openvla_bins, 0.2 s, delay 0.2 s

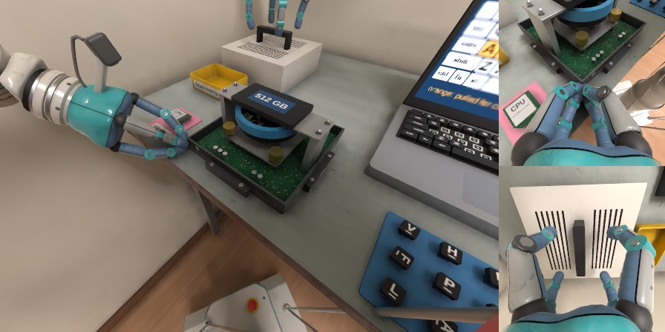R 58 -323 408, -1 64 77, -100 5 -5, 91, tips 0 -52 123, 52 0 123, 0 52 123, -52 0 123. L -110 -37 287, 82 31 49, 46 14 -87, 0, tips 0 5 123, 6 0 124, 0 -4 123, -5 0 124. Base. Head -21 50. Camera 1063, 0 -64 -77

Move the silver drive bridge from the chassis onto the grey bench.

125 147 107 129 150 154 193 128 128 128 128 128 128 128 128 128 128 128 128 128 128 128 128 128 128 1 128 128 128 128 128 128 128 128 128 128 128 128 128 128 128 128 128
